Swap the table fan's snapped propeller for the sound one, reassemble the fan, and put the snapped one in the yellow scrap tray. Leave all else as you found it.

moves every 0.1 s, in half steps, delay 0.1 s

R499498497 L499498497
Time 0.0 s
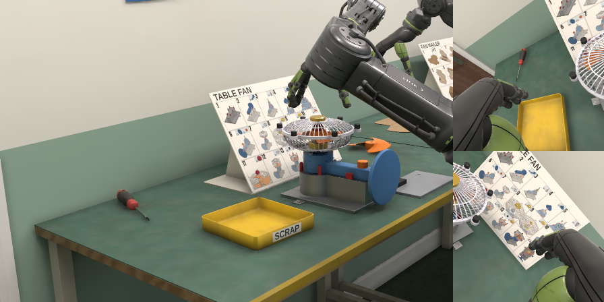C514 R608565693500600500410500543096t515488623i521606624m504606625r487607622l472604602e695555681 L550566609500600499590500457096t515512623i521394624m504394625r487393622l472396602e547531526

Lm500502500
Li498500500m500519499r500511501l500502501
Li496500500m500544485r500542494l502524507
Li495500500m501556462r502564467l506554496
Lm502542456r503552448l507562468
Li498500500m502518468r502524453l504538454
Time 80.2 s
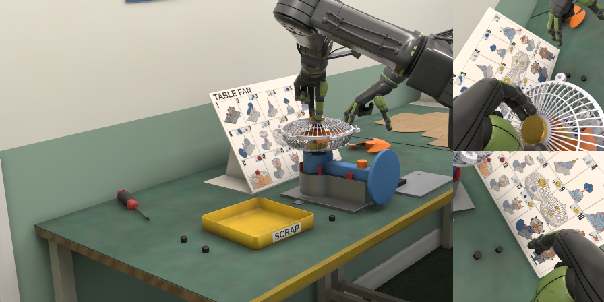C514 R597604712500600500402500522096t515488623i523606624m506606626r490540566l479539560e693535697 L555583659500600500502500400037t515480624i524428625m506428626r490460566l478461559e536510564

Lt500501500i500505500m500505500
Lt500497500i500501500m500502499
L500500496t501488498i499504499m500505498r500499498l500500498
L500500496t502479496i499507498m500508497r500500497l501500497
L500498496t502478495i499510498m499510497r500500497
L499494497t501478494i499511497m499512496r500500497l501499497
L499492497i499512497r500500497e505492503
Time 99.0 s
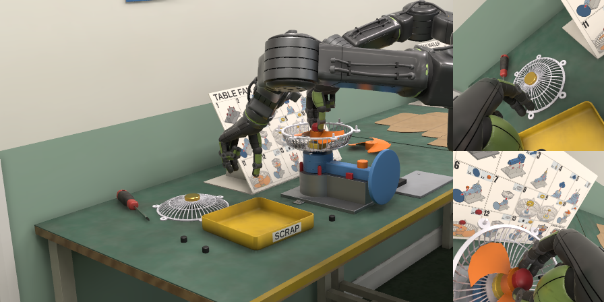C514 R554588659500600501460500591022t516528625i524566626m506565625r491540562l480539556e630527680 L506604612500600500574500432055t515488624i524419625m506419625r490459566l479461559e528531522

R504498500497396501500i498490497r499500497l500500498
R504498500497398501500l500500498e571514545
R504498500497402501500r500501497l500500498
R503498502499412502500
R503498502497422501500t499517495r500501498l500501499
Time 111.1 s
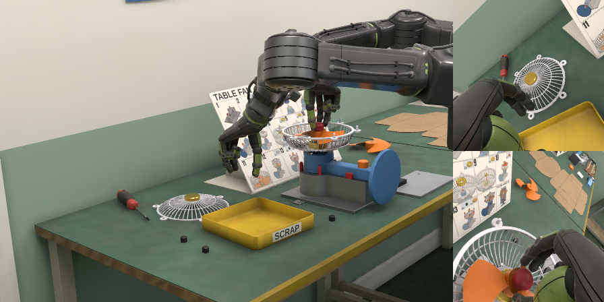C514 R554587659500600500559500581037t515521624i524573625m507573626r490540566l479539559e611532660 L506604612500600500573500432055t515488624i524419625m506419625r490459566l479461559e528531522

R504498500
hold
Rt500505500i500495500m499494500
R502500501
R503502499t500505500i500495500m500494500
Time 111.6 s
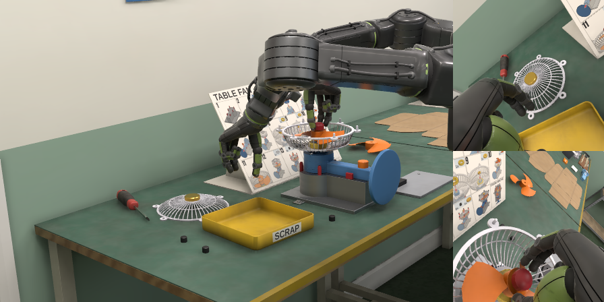C514 R554587659500600500560500580032t515523625i524571625m506570626r490540566l479539559e611532660 L506604612500600500573500432055t515488624i524419625m506419625r490459566l479461559e528531522

R504502500500498500500t500505500i500495500m500494500
R504500500500496500500t500504500i500495500m500499500
R503498499500496500500t500500499i499497500m500500499
R503498499500494500500t501507498i499497499m500496498
R503500499500484500500t501513496i499495498m500492497r500500497l500501498
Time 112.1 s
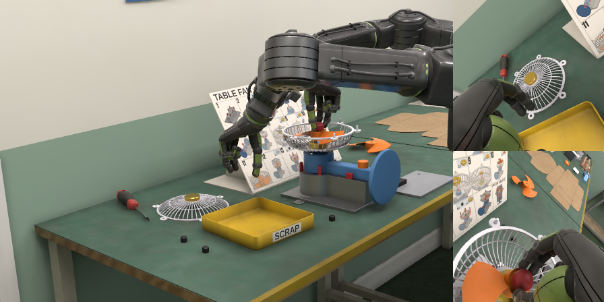C514 R554588659500600500558500582025t515526624i524566626m506567626r490540566l479539559e611532661 L506604612500600500573500432055t515488624i524419625m506419625r490459566l479461559e528531522

R504498500500470500500t501513497l501500497
R505498499499450502500m500494498r500500497e522496532
R504498500499430502500i499494498r500500497l501501497
R504498500498412499500t499511497r500500497l501500497
R506498501498400499500
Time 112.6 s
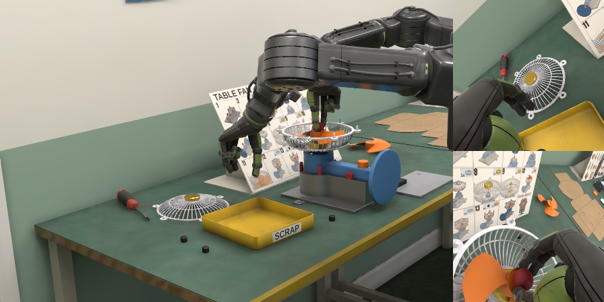C514 R554588659500600500515500599023t516528624i524566625m506565625r490540562l479539555e619529671 L506604612500600500573500432055t515488624i524419625m506419625r490459566l479461559e528531522

R506498501500396500500t499512497i499494499r500500497l500500498
R504498500500396500500t499513497i499493499m500493498l500501498e571494560
R504498500498394499500t499515496i499492498r500501497
R504500500497396501500t499516496i499491498m500492498l500501499e578506552
R504500500497400501500m499492497l500501499
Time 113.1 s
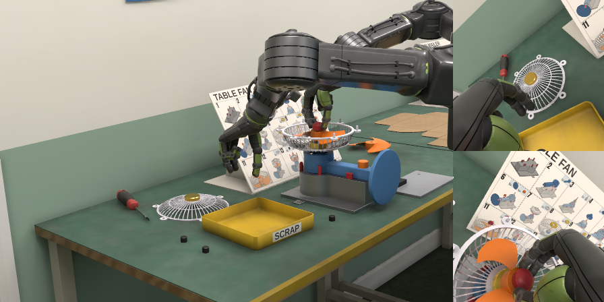C514 R555588659501600500426500567022t516528624i524566625m506565625r490541558l479540552e638528687 L506604612500600500573500432055t515488624i524419625m506419625r490459566l479461559e528531522

R506500501497404501500r499501499
R503500502497412501500l500501499
R503500502497422501500
R503500502497426501500t498515496r500501499
R503500502498426499500
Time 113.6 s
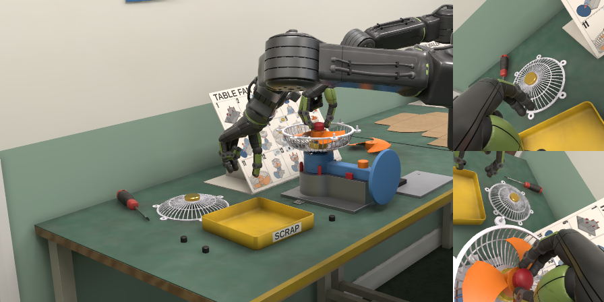C514 R555588659500600501401500489022t516529624i524566626m505565625r490542557l478541551e649534693 L506604612500600500574500432055t515488624i524419625m506419625r490459566l479461559e528531521

R503500502498424499500e483530497
R502500501498422499500
R501500503498416499500
R502500501498410499500e438534472
R502500501499402502500
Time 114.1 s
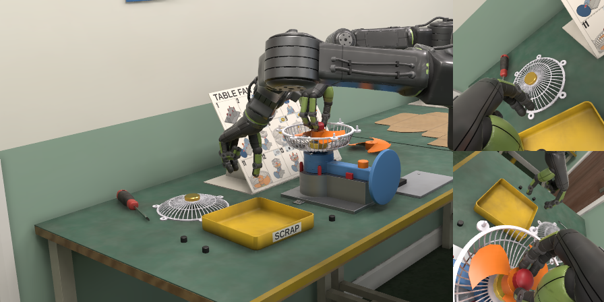C514 R555588660501600500435501424022t515528624i524566625m505565625r490542556l478542551e640543689 L506604612500600500574500432055t515488624i524419625m506419625r490459566l479461559e528531521

R502500501500398500500
R502498501500406500500e406494431
R502498501500420500500
R502498501502440501500
R502498501503458499500
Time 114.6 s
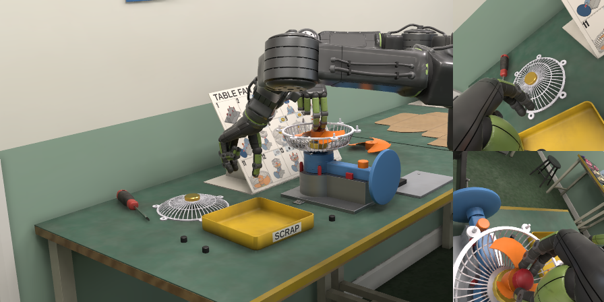C514 R554588660500600499513499401022t515528624i524566625m505565625r490542556l478542551e619544673 L506604612500600500574500432055t515488624i524419625m506419625r490459566l479461559e528531522

R504498500503478499500
hold
hold
hold
R503498499500506500500t500512497i499494498m501494498
